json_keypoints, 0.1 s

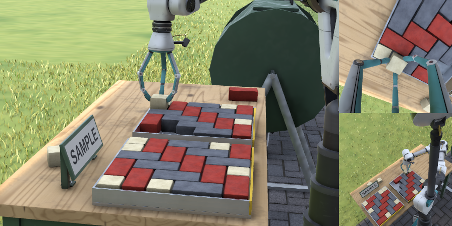R 475 -330 77, 2 4 -100, 18 98 4, 47, tips 0 -25 197, 28 16 199, -29 16 199. Base. Camera 502 1377 518, -3 -96 -28, -100 3 2
{"arm": {"points": [472.6, -334.9, 197.3, 468.3, -363.4, 76.1, 480.7, -297.2, 78.8], "thumb": [0.0, -25.2, 197.4], "index": [28.1, 15.9, 198.5], "middle": [-28.6, 15.8, 198.8]}, "base": [0.0, 0.0, 0.000]}

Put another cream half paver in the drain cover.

{"arm": {"points": [471.6, -334.9, 184.0, 469.1, -355.8, 63.0, 478.7, -304.7, 65.2], "thumb": [0.0, -18.2, 196.3], "index": [-9.8, 7.7, 186.5], "middle": [9.4, 7.7, 186.7]}}
